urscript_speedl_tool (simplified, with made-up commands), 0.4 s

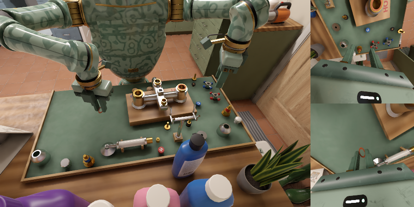R -184 447 355, 0 100 0, 98 0 -18, 17. L 234 358 421, 0 100 1, 25 0 97, 44. Base. Camera 1440, 2 76 65, 100 -3 0

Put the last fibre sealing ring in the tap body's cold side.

right: speedl(in_tool([0.143, 0.175, -0.067, 0.00, 0.00, 0.00]), a=5)
right: rq_move(220)
left: speedl(in_tool([0.000, 0.000, 0.000, 0.00, 0.00, 0.00]), a=5)
left: rq_move(154)
set_base([0.000, 0.000, 0.000])
